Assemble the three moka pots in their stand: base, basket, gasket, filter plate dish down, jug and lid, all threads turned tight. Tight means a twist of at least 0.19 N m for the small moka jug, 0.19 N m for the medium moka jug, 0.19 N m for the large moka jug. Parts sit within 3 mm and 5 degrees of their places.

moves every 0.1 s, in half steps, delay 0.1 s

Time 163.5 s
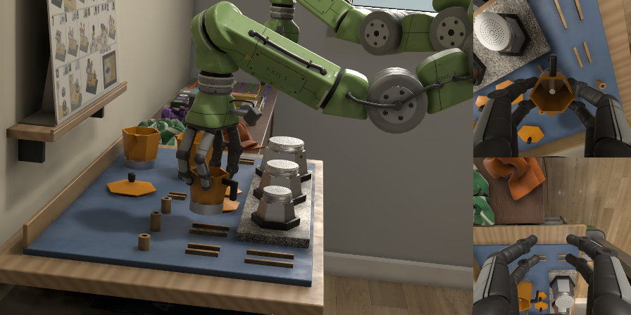C515 R534575721500600499599500489045t519470647i518531646m482530647r482470646e589537673 L498595571499600500442499418042t519529646i518471646m482473646r482528646e572553559

hold
hold
hold
hold
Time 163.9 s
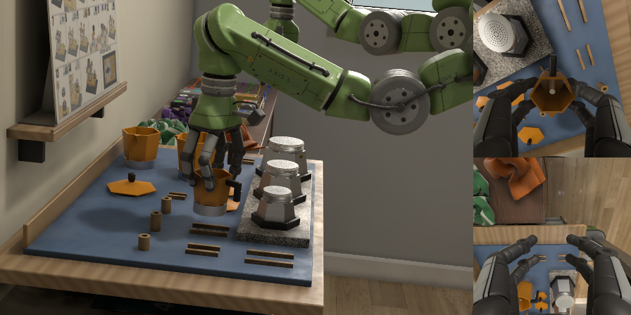C515 R534575721500600499599500489045t519470647i518531646m482530647r482470646e589537673 L499595571500600500443500418042t519529646i518471646m482473646r482528646e572554559

L502498498
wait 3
R502490500e498492500 L502490498e496490500
R502474500e498476500 L502474498e496474500
R502456498e498460500 L502456498e496460500
R504446498e498450500 L502448500e496452500
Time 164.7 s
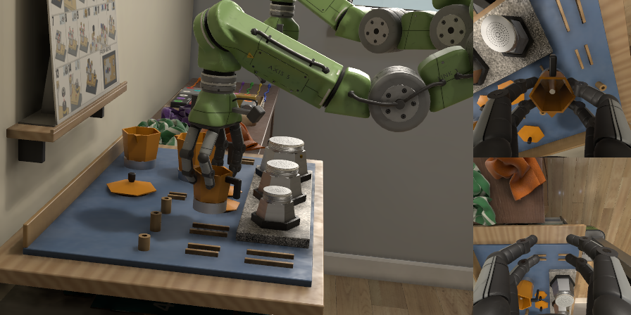C515 R534573721500600499599500489045t519470647i518531646m482530647r482470646e589535673 L499593571500600500443500418042t519529646i518471646m482473646r482528646e572551559

R504444498e498448500 L502444500e496448500
R504450500e498452500 L502450500e498450500
R502462500e498460500 L502462498e498458500
R502478500e498476500 L502478498e500474500
